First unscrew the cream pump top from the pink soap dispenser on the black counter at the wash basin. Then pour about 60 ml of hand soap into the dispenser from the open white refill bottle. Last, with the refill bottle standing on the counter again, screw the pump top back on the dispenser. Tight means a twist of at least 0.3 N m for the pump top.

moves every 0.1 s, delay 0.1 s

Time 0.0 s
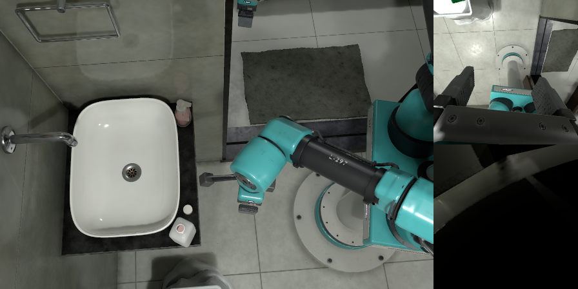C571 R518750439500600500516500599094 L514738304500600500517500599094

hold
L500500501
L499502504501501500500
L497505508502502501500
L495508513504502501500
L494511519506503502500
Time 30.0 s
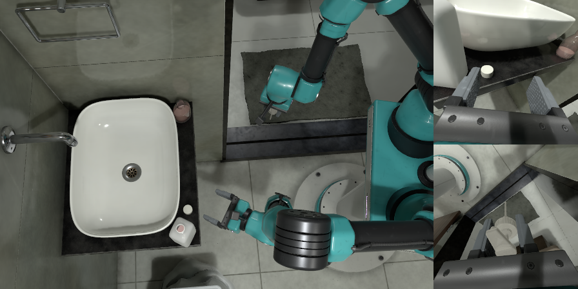C571 R543819391500600500409500542033 L489819308412519543544500590076

L496500452
L490500458
L486499467
L486500477
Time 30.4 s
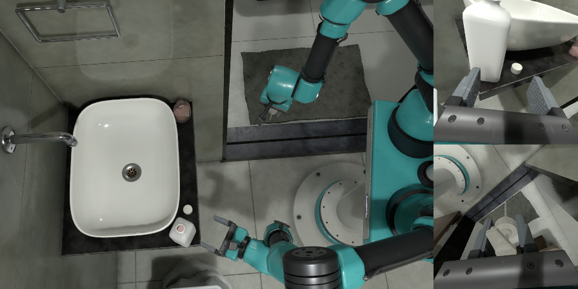C571 R543819391500600500409500542033 L486819289412519544544500590076

L489500486
L494500493
hold
hold
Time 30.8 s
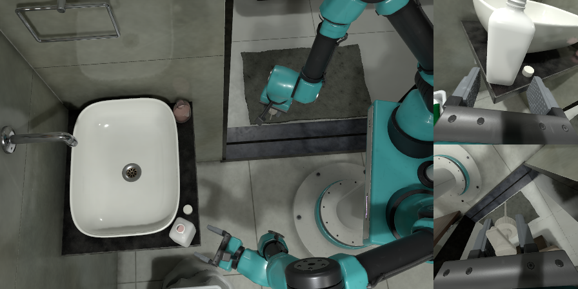C571 R543819391500600500409500542033 L483819284412519544544500590076

hold
L498500501500500500503
L494500502
L489499504
L484499505
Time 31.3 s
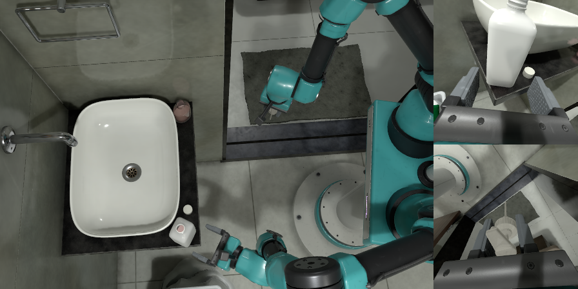C571 R543819391500600500409500542033 L481819284412519544544500590079

L480499507
L478499509
L478500510
L480500510
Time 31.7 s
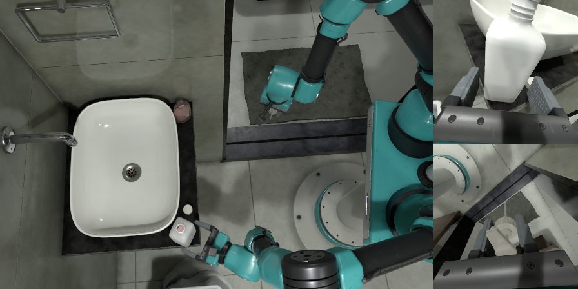C571 R543819391500600500409500542033 L473818287412519544544500590079

L483500508
L487500506
L492500504
L495500503
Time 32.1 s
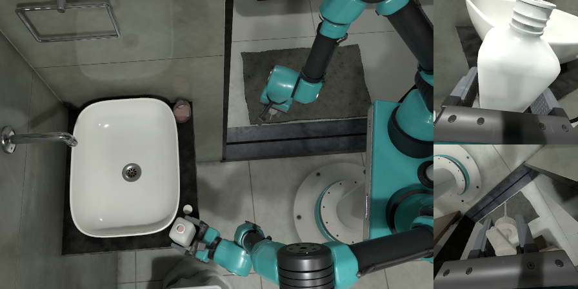C571 R543819391500600500409500542033 L465818291412519544544500590079

hold
hold
hold
L500500500500500500497
hold
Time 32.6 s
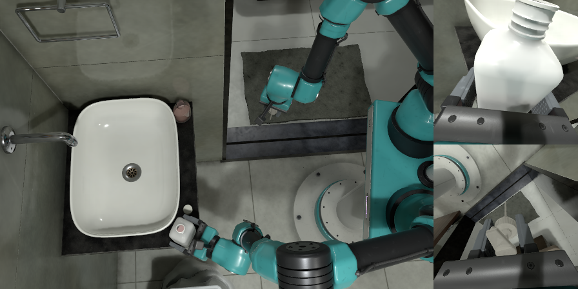C571 R543819391500600500409500542033 L464818291412519544544500590079

L500500500500500500497
L500500500500500500497
L500500500500500500497
L500500500500500500497
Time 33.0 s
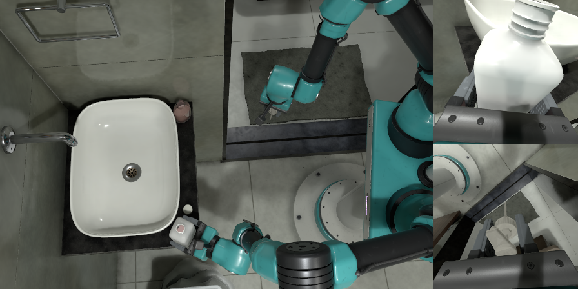C571 R543819391500600500409500542033 L464818291412519544544500590073

L500499500500500500497
L500499500500500500497
L500500500500500500497
L500501500500500500497
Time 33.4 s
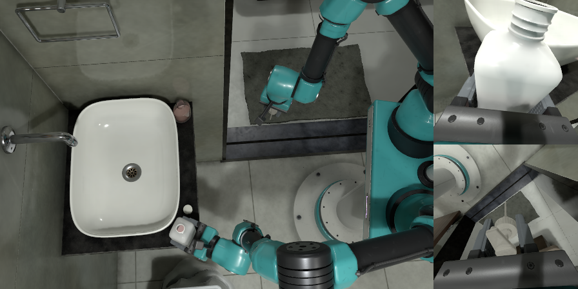C571 R543819391500600500409500542033 L464818291412519544544500590067

L500500500500500500497
hold
L500500500500500500497
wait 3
L500498500
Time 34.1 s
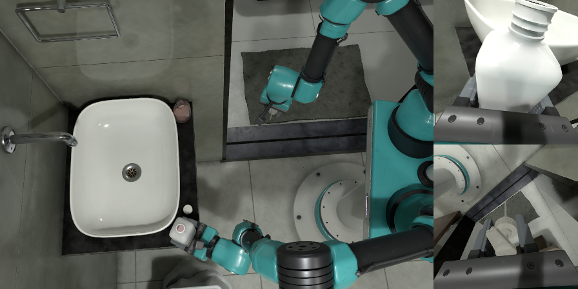C571 R543819391500600500409500542033 L464818291412519543544500590064

L501495500
L501491500
L501490500
L501491500
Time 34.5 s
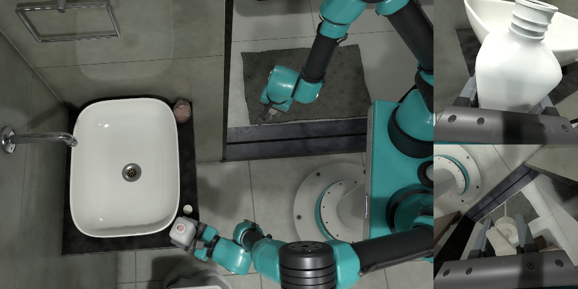C571 R543819391500600500409500542033 L465815291412519544544500590064

L501493500
L501496500
hold
hold
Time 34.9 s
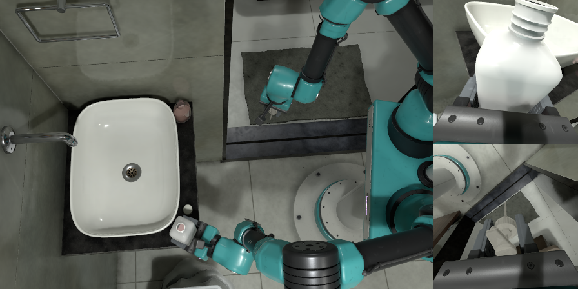C571 R543819391500600500409500542033 L465813291412519543544500590064

L504499501
L509498503
L516497506
L521496510500501500500
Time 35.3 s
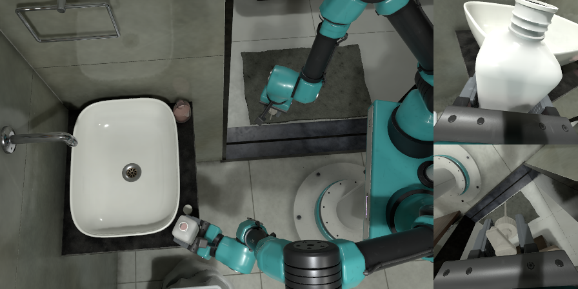C571 R543819391500600500409500542033 L468813292412519543544500590064

L523495518501502498500
L523496527502503496500
L519499536502506494500
L514501543503508492500
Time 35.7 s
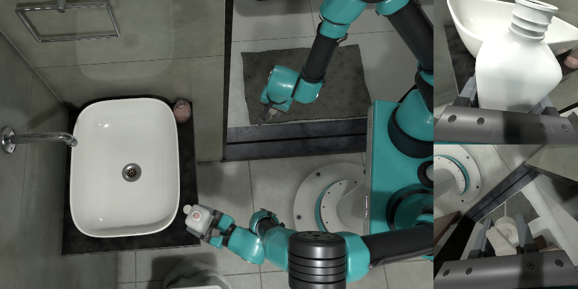C571 R543819391500600500409500542033 L477811300414521546547497588064

L511502548503509490500
L510502550503509489500
L509502550504509489500
L510502550504509489500
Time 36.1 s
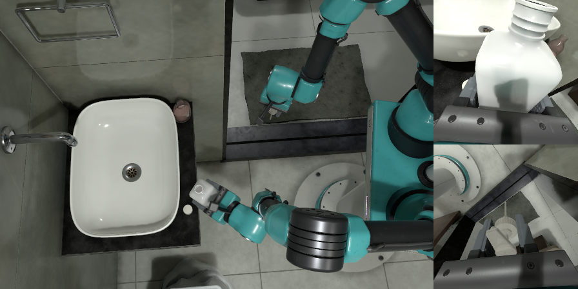C571 R543819391500600500409500542033 L483812322426532559557485581064

L510502551504510489500
L509501550504510490500
L509501550503509489500
L508502550503509489500
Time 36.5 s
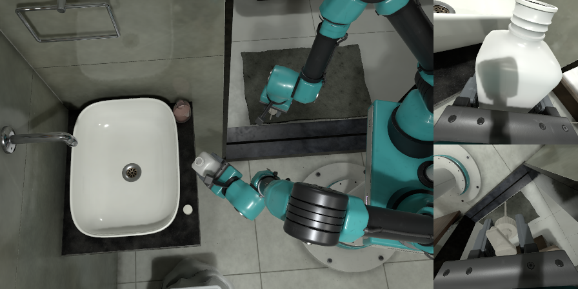C571 R543819391500600500409500542033 L487813344440539570564470571064

L506503550504510489500
L505504549504510489500
L503504549504510489500
L501504549504510489500
